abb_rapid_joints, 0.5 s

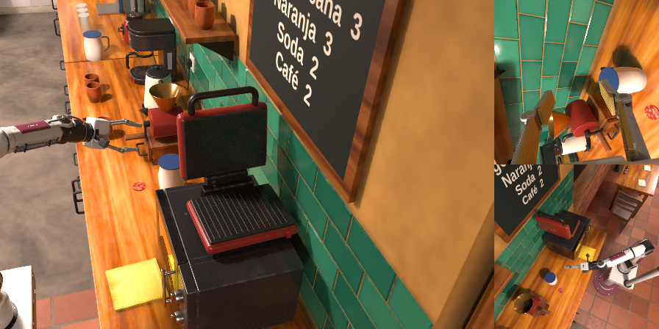R joints -44 6 104 -73 24 -25, 550 368 367, 86 30 -42, -28 -42 -86, 74. Camera 375 -1159 1395, 30 74 -60, 94 -32 7
MoveAbsJ [-44.2,6.1,103.9,-73.1,23.7,-24.9], vmax, fine, tool0;
g_MoveTo 74.1;

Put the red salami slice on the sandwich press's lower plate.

MoveAbsJ [-48.5,15.3,106.3,-91.7,23.8,-25.4], vmax, fine, tool0;
